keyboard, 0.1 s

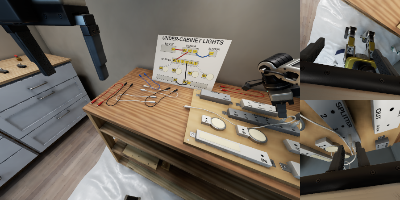R 535 306 276, 49 81 -33, 55 0 83, 26. L -149 86 186, 0 100 0, 99 0 -15, 110. Base. Head 8 41. Camera 399, 0 66 75, 100 0 0

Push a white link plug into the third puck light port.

R> a15 r9 w7 i2 j3
